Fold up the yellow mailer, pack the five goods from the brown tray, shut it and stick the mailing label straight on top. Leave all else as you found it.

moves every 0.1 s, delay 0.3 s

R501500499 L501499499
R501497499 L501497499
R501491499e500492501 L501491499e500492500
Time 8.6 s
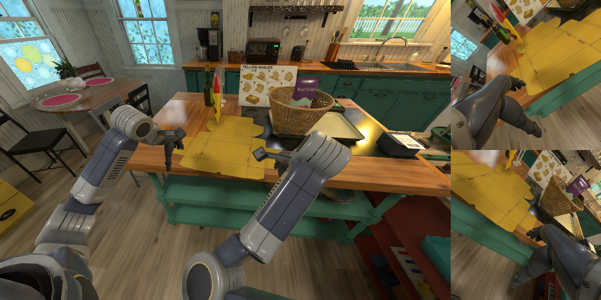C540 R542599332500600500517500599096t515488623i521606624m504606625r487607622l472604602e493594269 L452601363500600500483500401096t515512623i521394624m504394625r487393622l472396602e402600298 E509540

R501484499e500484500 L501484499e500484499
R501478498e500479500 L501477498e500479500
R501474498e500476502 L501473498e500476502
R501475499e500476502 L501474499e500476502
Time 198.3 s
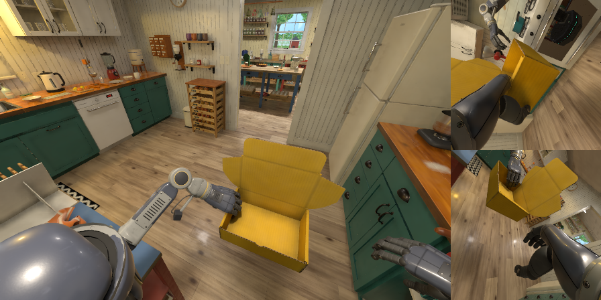C536 R600617286509592537440475576056t515511624i521582625m504582625r487583622l473585609e597615186 L505634340540586532417519553003t511463621i519444623m504445626r487444622l471443609e416623290 E526536

B553499500
B551499500
B548499500
B546499500
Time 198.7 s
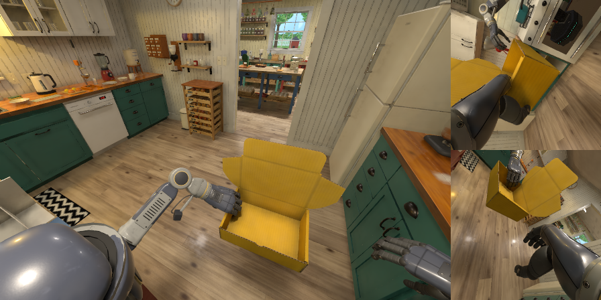C536 R600617286509592537440475576056t515511624i521582625m504582625r487583622l473585609e596615186 L505634340540586532417519553003t511463621i519444623m504445626r487444622l471443609e416623290 E526536

B544499501
B542499501
B539499500
B537499500
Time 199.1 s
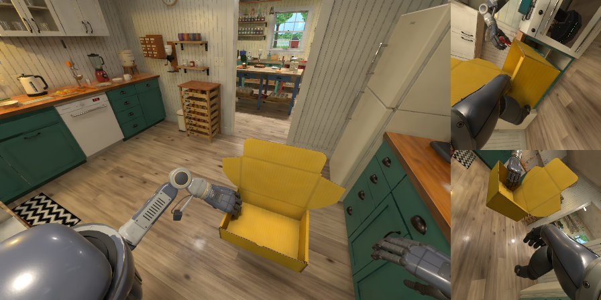C536 R600617286509592537440475576056t515511624i521582625m504582625r487583622l473585609e596615186 L505634340540586532417518553003t511463621i519444623m504445626r487444622l471443609e416623290 E526536

B534499500
B531500500
B528500500
B525499500
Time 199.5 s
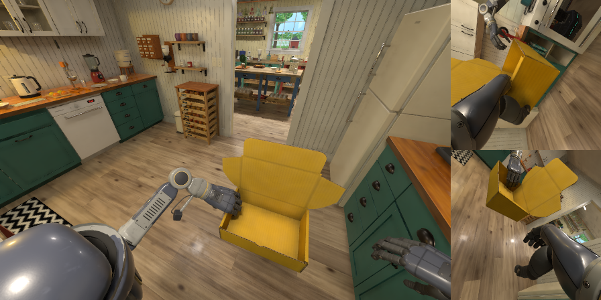C536 R600617286509592537440475576056t515511624i521582625m504582625r487583622l473585609e596615186 L505634340540586532417519553003t511463621i519444623m504445626r487444622l471443609e416623290 E526536

B522499500
B519500500
B515500500
B512500500
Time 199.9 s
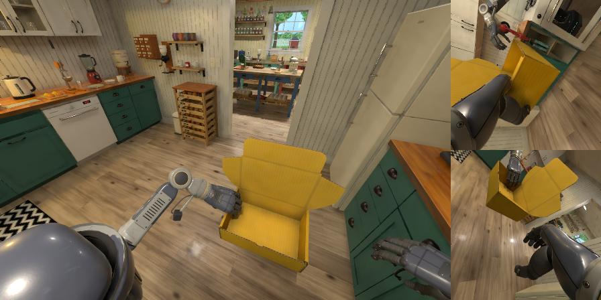C536 R600617286509592537440475576056t515511624i521582625m504582625r487583622l473585609e596615186 L505634340540586532417519553003t511463621i519444623m504445626r487444622l471443609e416623290 E526536

B509500500
B506500500
hold
B503499502
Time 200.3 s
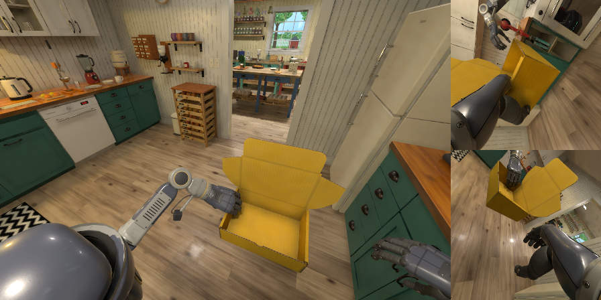C536 R600617286509592537440475576056t515511624i521582625m504582625r487583622l473585609e596615186 L505634340540586532417519553003t511463621i519444623m504445626r487444622l471443609e416623289 E526536

B507499505
B513499508
B518498511
B524497515
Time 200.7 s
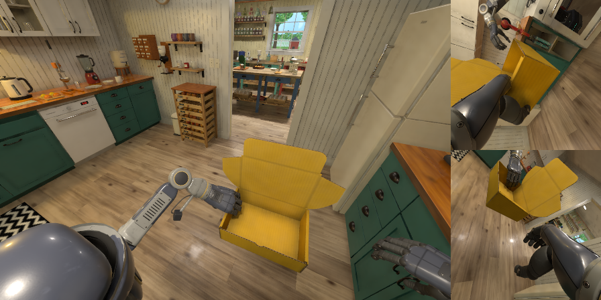C536 R600616286509592538440475576056t515511624i521582625m504582625r487583622l473585609e597615186 L505634341540586532417519553003t511463621i519444623m504445626r487444622l471443609e416623291 E526536

Lr501504499l501501500 B529497519
B534497522
B539496525
B544496528
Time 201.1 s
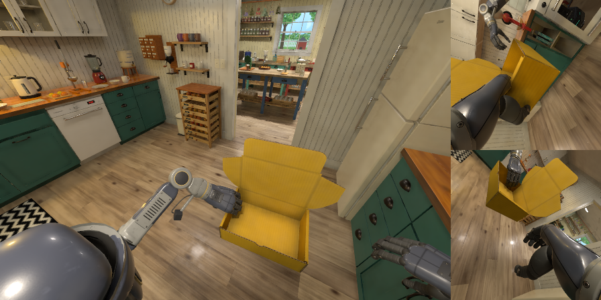C536 R600617287509592537440475576056t515511624i521582625m504582625r487583622l473585609e597615187 L505634341540586532417518553003t511463621i519444623m504445626r487445622l471443609e416623291 E526536

B547496530
B550495532
B554495535
B557495537
